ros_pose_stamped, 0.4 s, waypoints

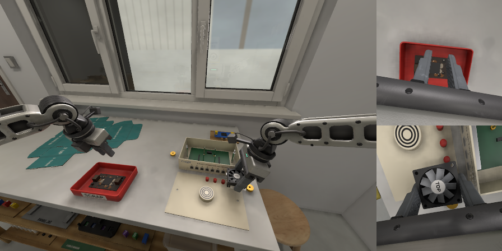R 451 -72 60, -1 30 -95, 100 3 0, 59. L 410 403 115, 35 -1 -94, -1 -100 0, 26. Base. Camera 129 22 427, 85 21 -48, 24 -97 0
right_pose: {position: {x: 0.4509, y: -0.0717, z: 0.0596}, orientation: {x: -0.688, y: -0.710, z: -0.105, w: 0.112}}
right_gripper: {position: 0.0593}
left_pose: {position: {x: 0.4100, y: 0.4026, z: 0.1154}, orientation: {x: 0.984, y: -0.003, z: 0.177, w: 0.002}}
left_gripper: {position: 0.0259}
base: {forward: 0.0000, left: 0.0000, turn_left: 0.000}

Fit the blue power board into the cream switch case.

right_pose: {position: {x: 0.4538, y: -0.0474, z: 0.0595}, orientation: {x: -0.667, y: -0.729, z: -0.102, w: 0.115}}
right_gripper: {position: 0.0468}
left_pose: {position: {x: 0.4124, y: 0.3991, z: 0.1154}, orientation: {x: 0.984, y: -0.007, z: 0.177, w: 0.003}}
base: {forward: 0.0000, left: 0.0000, turn_left: -0.057}
